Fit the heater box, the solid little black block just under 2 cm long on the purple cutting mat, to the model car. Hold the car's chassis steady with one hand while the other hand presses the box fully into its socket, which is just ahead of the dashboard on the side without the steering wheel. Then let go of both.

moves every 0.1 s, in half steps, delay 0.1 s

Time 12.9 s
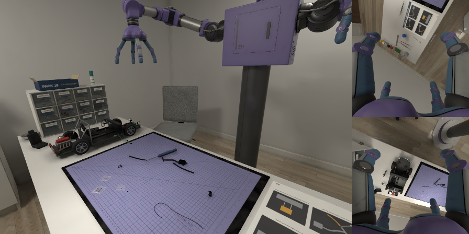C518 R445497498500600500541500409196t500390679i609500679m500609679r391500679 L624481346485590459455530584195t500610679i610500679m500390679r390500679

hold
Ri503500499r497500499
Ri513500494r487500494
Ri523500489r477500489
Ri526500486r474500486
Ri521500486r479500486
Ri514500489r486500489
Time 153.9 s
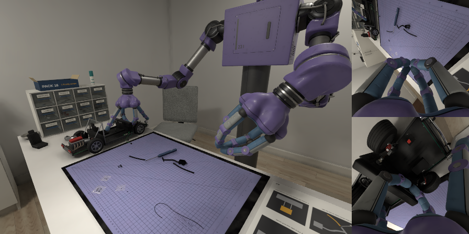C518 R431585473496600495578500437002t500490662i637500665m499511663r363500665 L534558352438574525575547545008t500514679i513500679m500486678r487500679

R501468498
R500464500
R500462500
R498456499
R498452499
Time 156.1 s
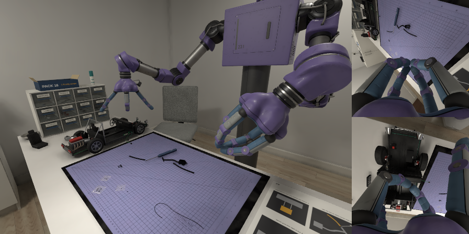C518 R431564473496600495517496402002t500490662i637500666m499511663r363500665 L534558352438574525575548545008t500514679i513500679m500486678r487500679

R500500500496596495500
R500500500496596495500
R500500500496596495500
R500500500496596495500
R500500500496594495500
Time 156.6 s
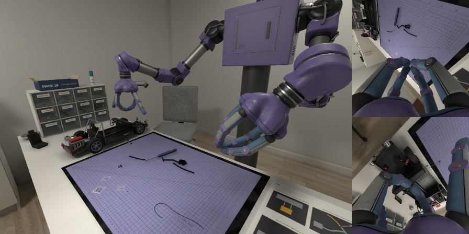C518 R431564473496600495433494426002t500490662i637500666m499511663r363500665 L534558352438574525575547545008t500514679i513500679m500486678r487500679

R500500500498594496500
R500500500498596496500
R500500500496596495500
R500500500495592497500
R500500500495586497500
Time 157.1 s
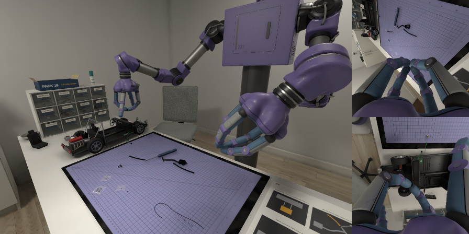C518 R431564473496600496400497506002t500490662i637500666m499511663r363500665 L534558352438574525575547545008t500514679i513500679m500486678r487500679

R500500500498572496500
R500500500498554496500
R500500500498534499500
hold
R500500500500502500500
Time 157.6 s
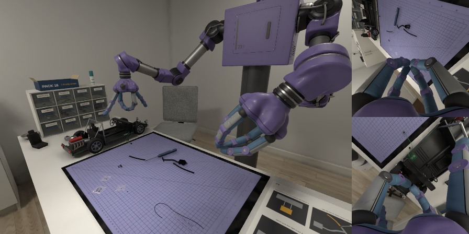C518 R431564473496600495421500561002t500490662i637500666m499511663r363500665 L534558352438574525575548545008t500514679i513500679m500486678r487500679

R500500500500500500500
hold
hold
R500506500
R501514498500502500500
R502526497502504501500
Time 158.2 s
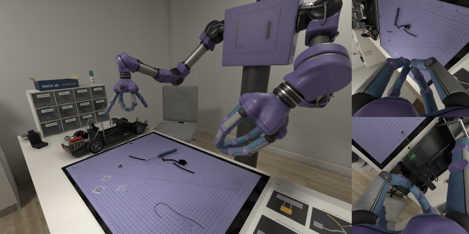C518 R431565473496600495422500562002t500490662i637500666m499511663r363500665 L534558352438574525575548545008t500514679i513500679m500486678r487500679

R502536497
R503544500502504501500
R503544500500504503500
R504540498
R501534498
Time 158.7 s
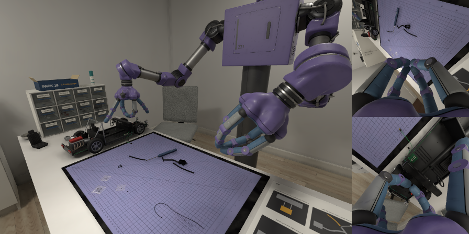C518 R431575472495600496424498565002t500490662i637500666m499511663r363500665 L534558352438574525575547545008t500514679i513500679m500486678r487500679

R500530500500502500500
R500526500
R500522500
R500520500
R501518498
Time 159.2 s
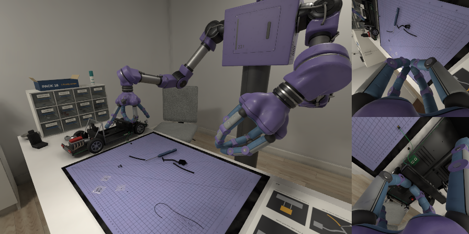C518 R431583472495600497425499566002t500490662i637500666m499511663r363500665 L534558352438574525575547545008t500514679i513500679m500486678r487500679

R500516497
R498512499
R498510499
R500506500
R500504500
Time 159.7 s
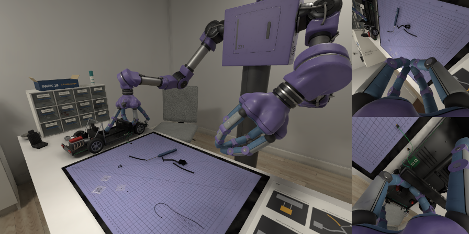C518 R431586472495600497425499566002t500490662i637500666m499511663r363500665 L534558352438574525575548545008t500514679i513500679m500486678r487500679

hold
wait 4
R500504500
R498506499
R498506499
R498504499
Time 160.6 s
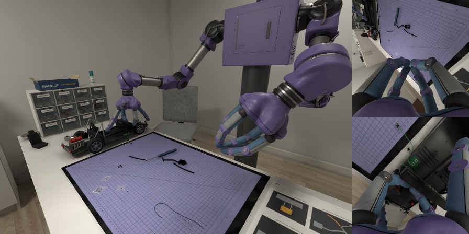C518 R431587472495600497424499565002t500490662i637500666m499511663r362500664 L534558352438574525575548545008t500514679i513500679m500486678r487500679

R500504500
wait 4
R500502500
hold
R500502500
hold
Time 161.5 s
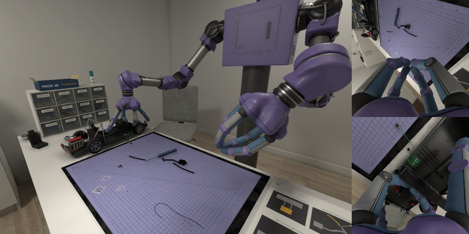C518 R431588472495600497424498566002t500490662i637500666m499511663r362500664 L534558352438574525575548545008t500514679i513500679m500486678r487500679

hold
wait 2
R500502500
R500504500
hold
hold
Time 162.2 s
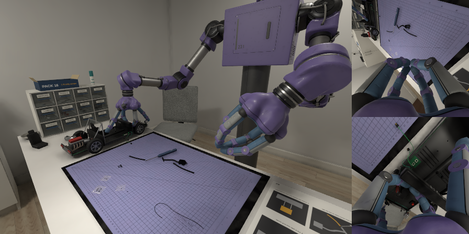C518 R431588472495600497424499566002t500490662i637500666m499511663r362500664 L534558352438574525575548545008t500514679i513500679m500486678r487500679

hold
R500502500
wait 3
R500500500
R499498502498498499500
R496496502495498497500
R495498504492498494500
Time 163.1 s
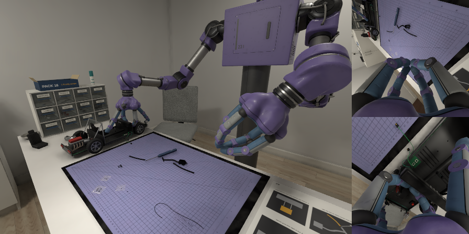C518 R431588472496600496424499565002t500490662i637500666m499511663r362500664 L534558352438574525575548545008t500514679i513500679m500486678r487500679

R495500504492498494500
hold
R499502502498500499500
R499504502
hold
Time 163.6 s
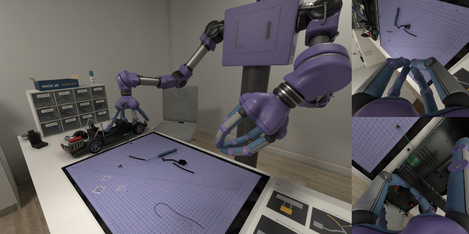C518 R430588472499600492424505564002t500490662i637500666m499511663r362500664 L534558352438574525575548545008t500514679i513500679m500486678r487500679

hold
hold
hold
hold
hold
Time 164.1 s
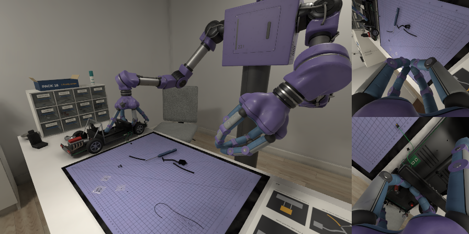C518 R430588473499600491424505564002t500490662i637500666m499511663r363500665 L534558352438574525575547545008t500514679i513500679m500486678r487500679

R500498500501498496500
R500498500502498494500
R497496498503498495500
R497496498503498495500
R497500498
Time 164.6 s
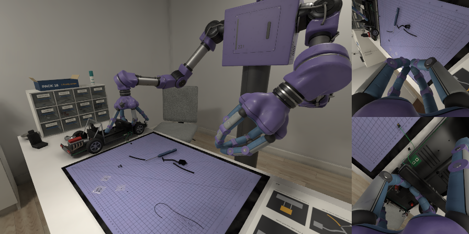C518 R430588473503600493423507563002t500490662i637500666m499511663r363500665 L534558352438574525575547545008t500514679i513500679m500486678r487500679

R498504499
R498504499501500498500
hold
hold
hold
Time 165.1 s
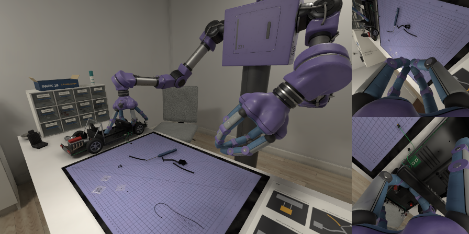C518 R429588472505600494423508563002t500490662i637500666m499511663r363500665 L534558352438574525575547545008t500514679i513500679m500486678r487500679

hold
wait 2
R501502498
hold
R504502498
R504502498
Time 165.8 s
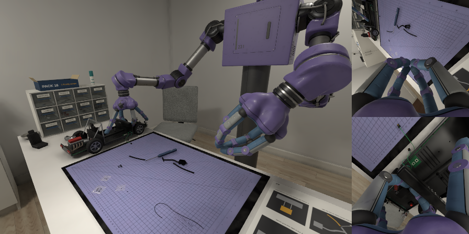C518 R430588472505600494423508563002t500490662i637500666m499510663r363500665 L534558352438574525575548545008t500514679i513500679m500486678r487500679

hold
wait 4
R501500498
R501498498
R500498497
R498500496
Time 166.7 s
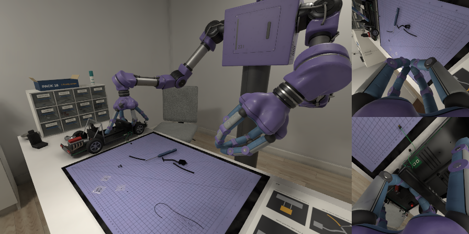C518 R430588472505600494423508563002t500490662i637500666m499511663r363500665 L534558352438574525575547545008t500514679i513500679m500486678r487500679

hold
R498502499
hold
hold
hold
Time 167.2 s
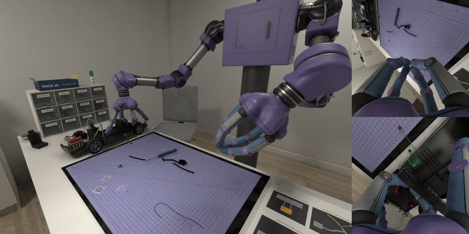C518 R430588471505600494423508563001t500489662i637500666m499510663r363500665 L534558352438574525575548545008t500514679i513500679m500486678r487500679

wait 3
R501502498
hold
R502502497
hold
hold
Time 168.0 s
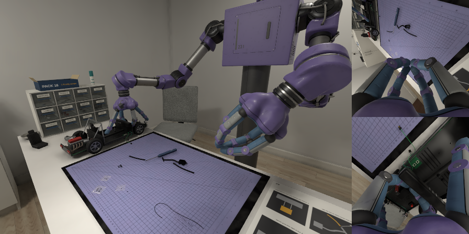C518 R430588471505600494423508563001t500490662i637500666m499510663r363500665 L534558352438574525575548545008t500514679i513500679m500486678r487500679

hold
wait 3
R502502497
hold
hold
hold
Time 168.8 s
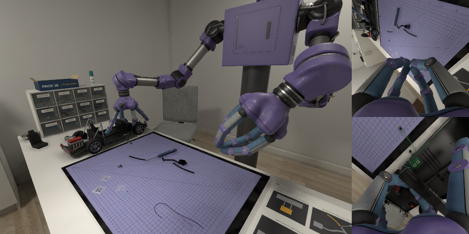C518 R430588471505600494423507563002t500490662i637500666m499511663r363500665 L534558352438574525575548545008t500514679i513500679m500486678r487500679

hold
hold
R500502497
R498502499
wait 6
R497502500
hold
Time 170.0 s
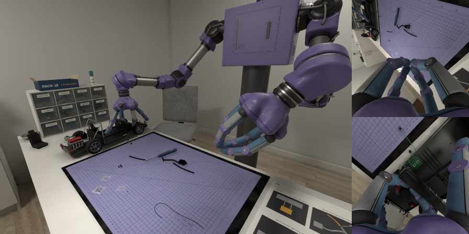C518 R430588471505600494423508563001t500490662i637500666m499510663r363500665 L534558352438574525575548545008t500514679i513500679m500486678r487500679

hold
hold
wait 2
R499500502
hold
R499500502
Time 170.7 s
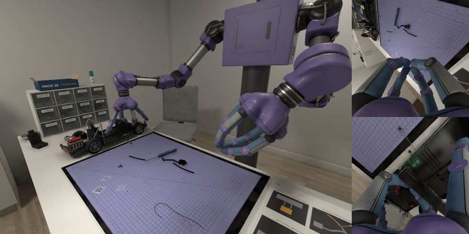C518 R430588471505600494423508563002t500489662i637500666m499510663r363500665 L534558352438574525575548545008t500514679i513500679m500486678r487500679

hold
hold
hold
hold
R500502500
R501502498
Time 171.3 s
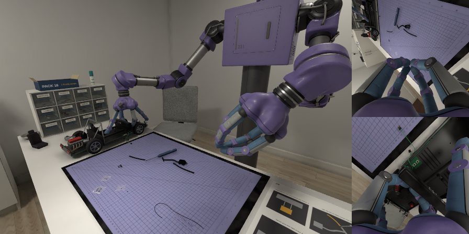C518 R430588471505600494423508563002t500489662i637500666m499510663r363500665 L534558352438574525575548545008t500514679i513500679m500486678r487500679

hold
R501502498
hold
hold
hold
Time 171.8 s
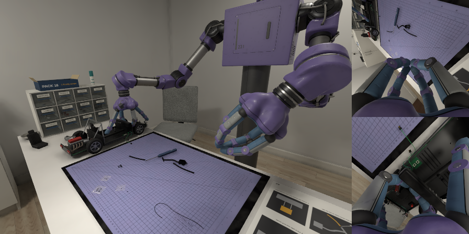C518 R430588471505600494423508563002t500489662i637500666m499510663r363500665 L534558352438574525575548545008t500514679i513500679m500486678r487500679

Rt500501500i502500498m500499500
Rt500499500i501500500m500499500
Rt500498500m500502500
Rt500497500m500503500
Ri500500501
Ri501500500
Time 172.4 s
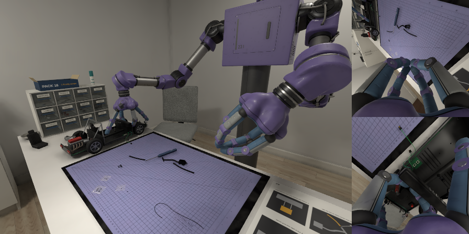C518 R430588471505600494423508563006t500487662i637500665m499512663r363500665 L534558352438574525575548545008t500514679i513500679m500486678r487500679

hold
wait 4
R498498499
R498492499m501501500
R500488500m501501500
R500486500
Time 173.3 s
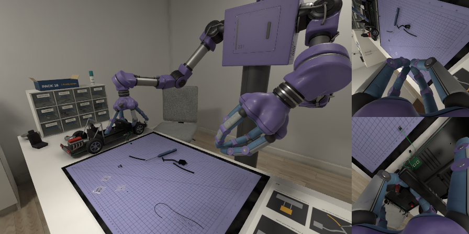C518 R430588471505600494423508563008t500486663i637500665m499513663r363500665 L534558352438574525575547545008t500514679i513500679m500486678r487500679

R499486502
R499482502500500500500
R500480503
R500478503
R502478501i502500499r498500498
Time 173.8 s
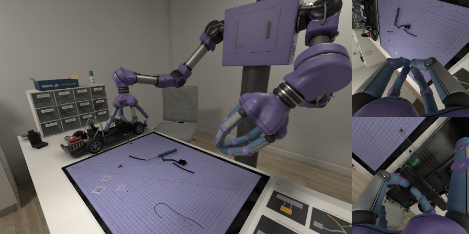C518 R430583471505600494423507563008t500486663i637500665m500514663r363500665 L534558352438574525575548545008t500514679i513500679m500486678r487500679

R502484501i505500496r495500496
R502490501i506500495r493500494
Ri506500495r494500495
Ri505500496r496500496
Rr497500498
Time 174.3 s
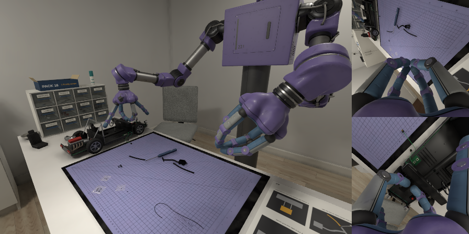C518 R431580471505600494423507563008t500486663i643500661m500514663r357500660 L534558352438574525575548545008t500514679i513500679m500486678r487500679

hold
Ri501500499
hold
R500498500
R500492500
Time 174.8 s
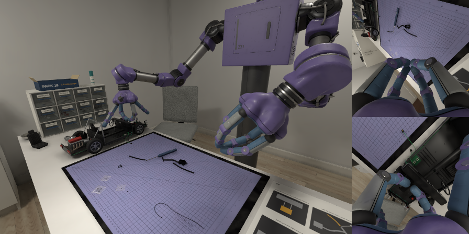C518 R431580471505600494423508563008t500486663i646500658m500514663r354500658 L534558352438574525575547545008t500514679i513500679m500486678r487500679

R500482500
R500466500
R500452500
R498442499
R498440499
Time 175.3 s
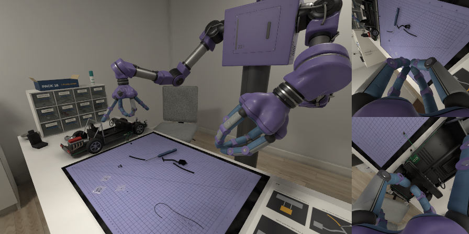C518 R431571472504600494423507563008t500486663i646500658m500514663r354500658 L534558352438574525575548545008t500514679i513500679m500486678r487500679

R500442500
R500448500
R500460500
R500476500
hold
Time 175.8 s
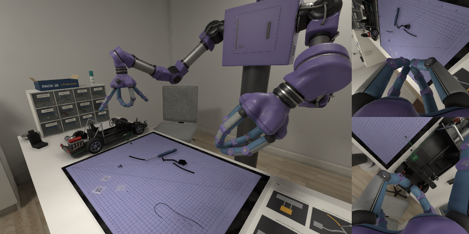C518 R431558471504600494423507563008t500486663i646500658m500514663r354500658 L534558352438574525575547545008t500514679i513500679m500486678r487500679

hold
R500500500
hold
Rt500499501m500501501
Rt500488509i495500504m500512509r505500504
Rt500461520i484500512m500541520r516500512
Rt500432519i472500517m500568519r526500516
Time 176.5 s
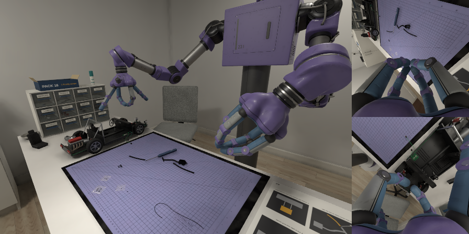C518 R431557471505600494423507563014t500483665i645500659m500516665r356500659 L534558352438574525575547545008t500514679i513500679m500486678r487500679

Rt500426507i470500516m500569509r521500512
Ri479500510m500559497r519500508
Rt500471494m500534494
hold
hold
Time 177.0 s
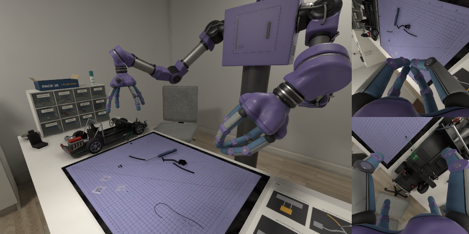C518 R431557471505600494423508563188t500397681i611500678m500604681r388500678 L534558352438574525575547545008t500514679i513500679m500486678r487500679

Rr501500500
Rt500506500i494500500m500495499r507500500
R498500499t500513500i488500500m500489500r512500500
R497498498499498502500i488500500m500489500r511500500
R495496497500494503500t500508500i489500500m500489500r511500500
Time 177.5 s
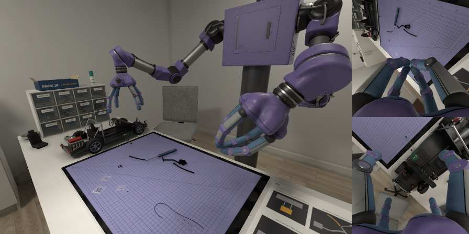C518 R431557471505600494423508563186t500397679i603500679m500603679r397500679 L534558352438574525575548545008t500514679i513500679m500486678r487500679

R492494494499492504500t500505500i489500500m500489500r511500500
R489492492499490504500t500505500i489500500m500490500r511500500
R487490491499488504500t500506500i489500500m500489500r511500500
R486490488500486507500t500507500i488500500m500489500r511500500
R485488487499486509500t500508500i488500500m500489500r511500500
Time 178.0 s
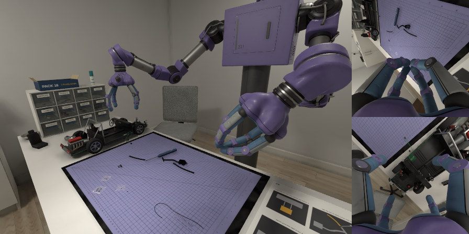C518 R428555470502600494418505556158t500409679i586500679m500586679r414500679 L534558352438574525575547545008t500514679i513500679m500486678r487500679

R480486486499484509500t500508500i488500500m500489500r511500500
R480486486499484509500t500508500i488500500m500489500r511500500
R482488487501484508500t500509500i488500500m500489500r511500500
R482486487500482510500t500509500i488500500m500488500r512500500
R482486484499482509500t500509500i488500500m500488500r512500500
